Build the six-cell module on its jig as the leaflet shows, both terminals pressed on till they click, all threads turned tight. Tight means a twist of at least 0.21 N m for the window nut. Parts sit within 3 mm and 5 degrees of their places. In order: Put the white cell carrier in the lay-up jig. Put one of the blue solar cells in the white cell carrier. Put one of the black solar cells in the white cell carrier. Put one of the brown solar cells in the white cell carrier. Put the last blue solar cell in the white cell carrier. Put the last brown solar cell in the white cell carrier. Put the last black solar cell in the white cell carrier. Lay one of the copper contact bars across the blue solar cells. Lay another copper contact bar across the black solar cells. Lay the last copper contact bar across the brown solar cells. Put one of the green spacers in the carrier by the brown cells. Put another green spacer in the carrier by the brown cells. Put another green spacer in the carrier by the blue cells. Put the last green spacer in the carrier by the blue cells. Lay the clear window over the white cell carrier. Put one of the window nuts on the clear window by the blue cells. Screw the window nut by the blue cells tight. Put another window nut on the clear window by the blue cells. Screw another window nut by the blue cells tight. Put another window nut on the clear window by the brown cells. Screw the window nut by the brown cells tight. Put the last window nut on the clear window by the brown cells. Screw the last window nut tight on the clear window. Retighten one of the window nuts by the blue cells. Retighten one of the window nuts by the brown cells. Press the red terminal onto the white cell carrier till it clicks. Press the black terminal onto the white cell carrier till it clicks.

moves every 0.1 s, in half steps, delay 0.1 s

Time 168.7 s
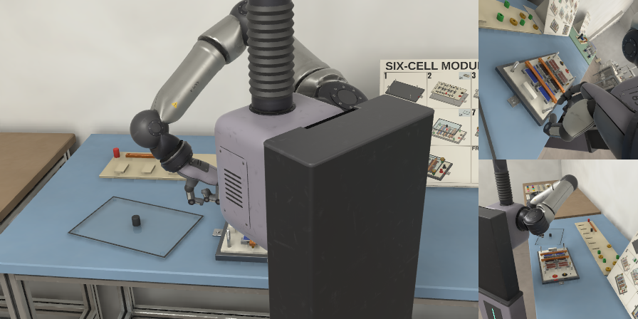C527 R472648491500600502600500500013t514522591i514557592m505536562r491534555e493568529

B510519512
hold
hold
hold
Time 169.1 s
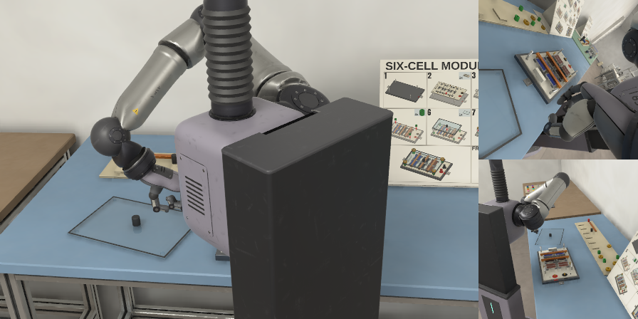C527 R463648488500600502600500503013t514522591i514557592m505536562r491534555e486568527

hold
hold
hold
hold
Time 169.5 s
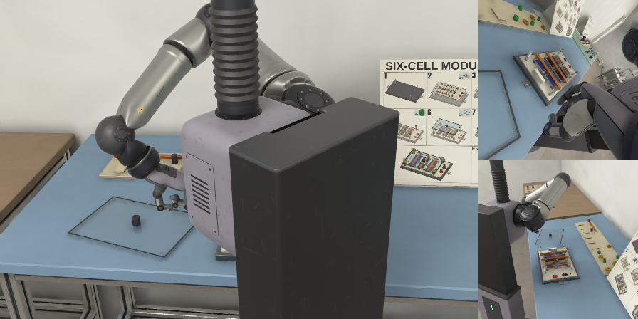C527 R464648488500600502600500503013t514522591i514557592m505536562r491534555e486568527

hold
R493498524500490500500
R484498555500480500500
R473500598500466500500
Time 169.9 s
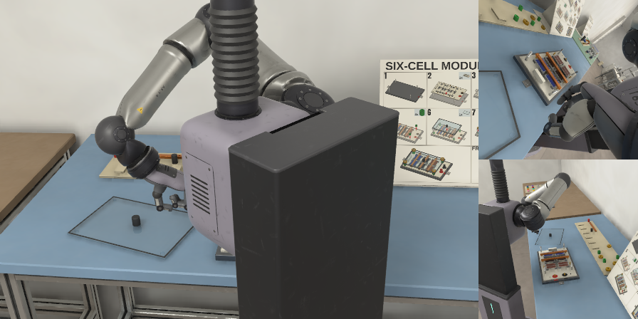C527 R464648489500600502600500505013t514522591i514557592m505536562r491534555e487568528

R465500631500454500500
R461500655500444500500
R456498669500440500500
R454496675501438498500
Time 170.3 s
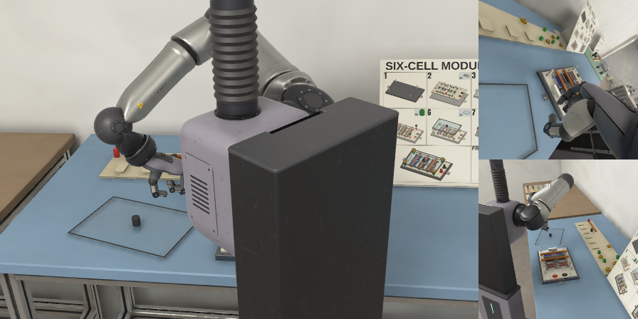C527 R458648509499600501596501529013t514522591i515557592m505536562r491534555e493569532

R453496677501436498500
R455498678501436498500
R455498678503434499500
R454498679503434499500
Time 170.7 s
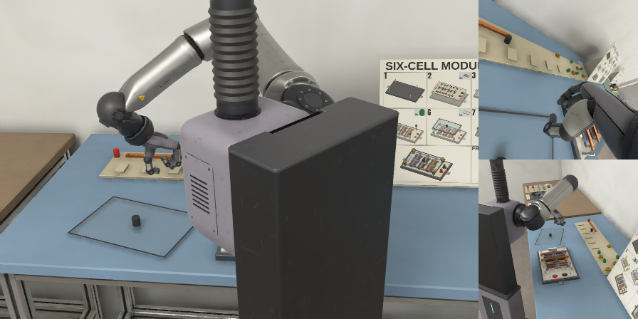C527 R451648536499600500581501559013t514522591i515557592m505536562r491534555e498571535

R452498678503434499500
R454498679503436499500
R454496679503436499500
R454496679502436501500
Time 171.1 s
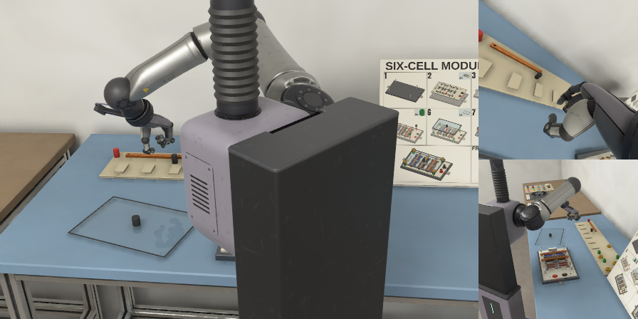C527 R444648564500600499557501582013t514522591i515557592m505536562r491534555e500574537

R455504673502436501500
R459534654503442499500
R467566625503452499500
R477586582503468499500
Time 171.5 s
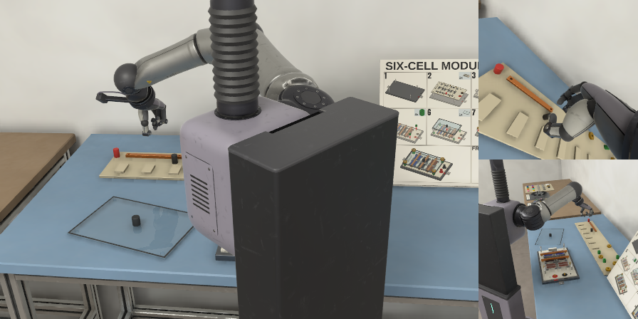C527 R437650591500600499527501596013t514522591i515557592m505536562r491534555e496584539

R488584542
R493560514
R497532501
hold
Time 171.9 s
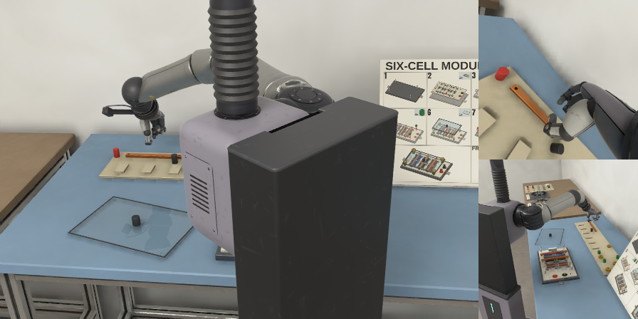C527 R435662599501600499517501598013t514522591i515557592m505536562r491534555e493592538

hold
R499500497
hold
hold
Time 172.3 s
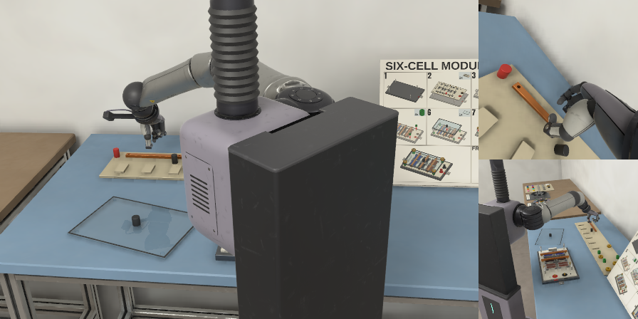C527 R435663599500600500517500599013t514522591i515557592m505536562r491534555e492593538

hold
hold
hold
hold
R499496497
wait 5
R501510496502500501500
R502524494
R503542492
R503548495
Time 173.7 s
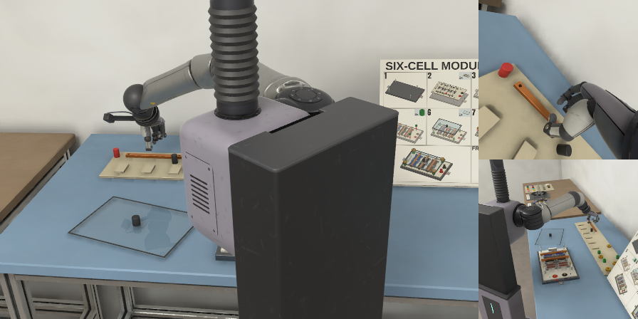C527 R436667598500600500517500599013t514522591i515557592m505536562r491534555e492594538

R501544496
R499532497
R499518497
R499508497
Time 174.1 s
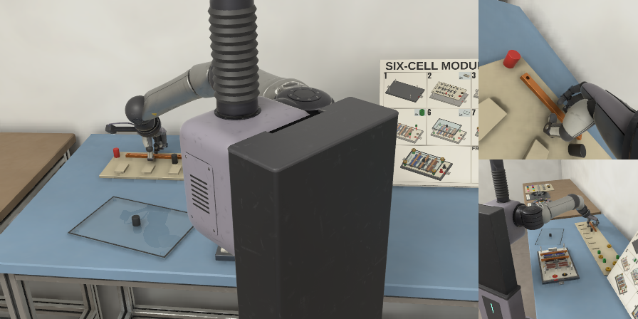C527 R436673598500600500517500599013t514522591i515557592m505536562r491534555e491598538

hold
hold
Rt500504500i500496501
Rt500505500
Ri500495500
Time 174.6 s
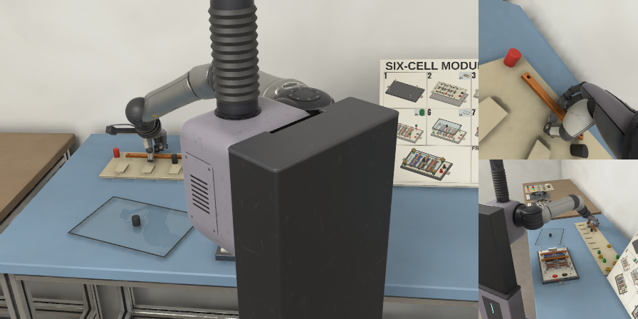C527 R436673598500600501517499599010t514524591i514556592m505536562r491534555e491598538

Ri501495500
Ri500495500
Rt500501500i500495500
Rt500502500i500495500
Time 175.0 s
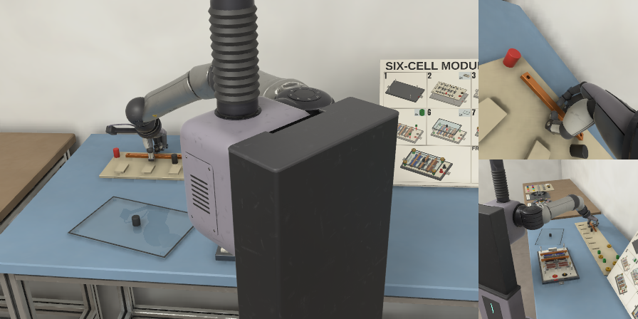C527 R436673598500600501517499599004t514527591i515551592m505536562r491534555e491598538

Rt500503500i500495500
Rt500500499i500498499
Rt501502498i501497498m500500498r500500499
Rt501503497i501496497m500500497r500500497
hold
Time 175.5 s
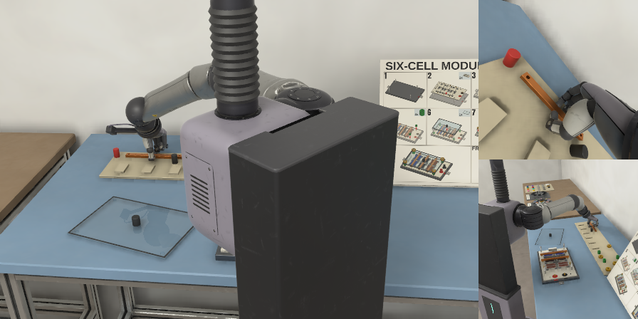C527 R436673598500600500517500599003t515527590i515549591m505537561r491534554e491598538

Rt500504499i500495499m500500497
Rr500500498
Ri501495499m500500497r500500498
Ri501495498r500500498
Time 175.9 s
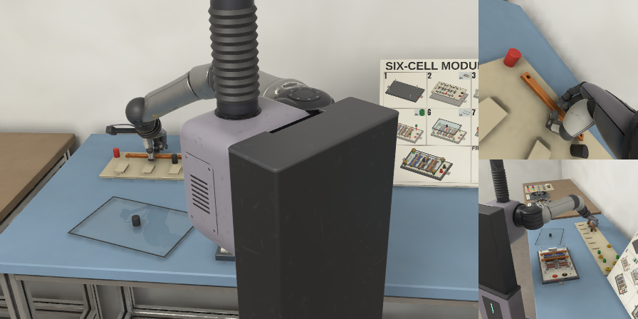C527 R436673598500600500517500599002t515528590i515549591m506537557r491534551e491598538

Rm500500497r500501498
hold
R501494496m500500498r500501498
R501486496
R499474497
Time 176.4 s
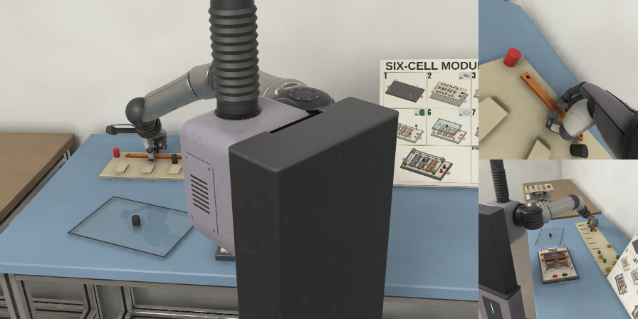C527 R436673598500600500517500599002t515528590i515548592m506537554r491535548e491598538

R501458498m500501499r500501499
R501436498
R501416498
R499400497
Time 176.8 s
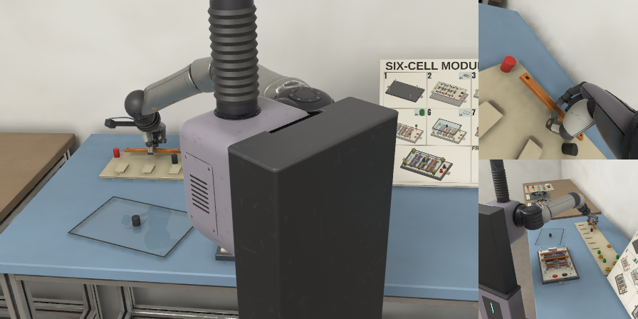C527 R436665598500600500517500599003t514528590i515548592m506538553r491536547e493593539

R499396497
R499406497
R499424497
R499452497
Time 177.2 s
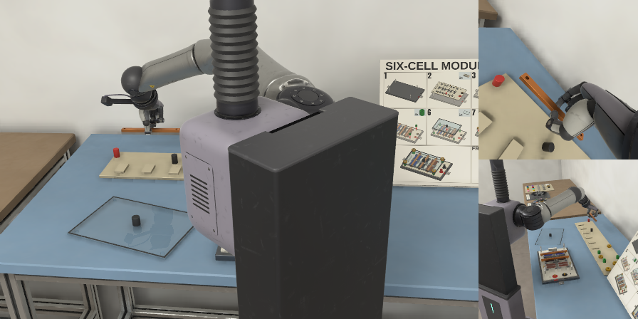C527 R436650598500600500517500599003t514528590i515548592m506538553r491536547e496585539

R499474497
hold
hold
hold
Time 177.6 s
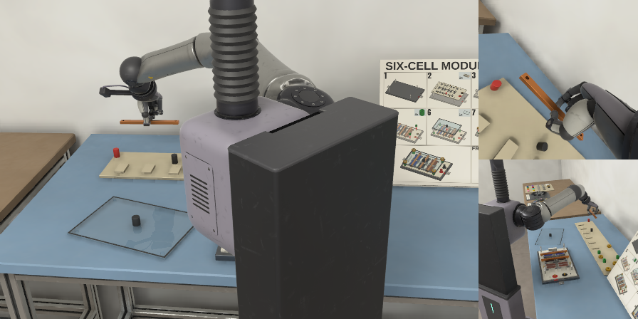C527 R436648598500600500517500599003t514528590i515548592m506538553r491536547e496583539

B499500500
B495497500
B486491500
B475484500
B465478500
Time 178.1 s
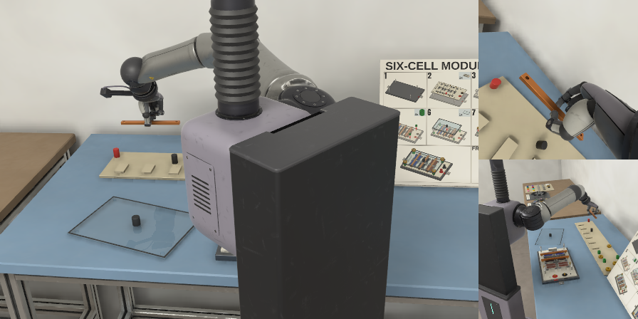C527 R440648596500600500517500599003t514528590i515548592m506538553r491536547e502583537

B457473500
B450469500
B445466500
B442464500
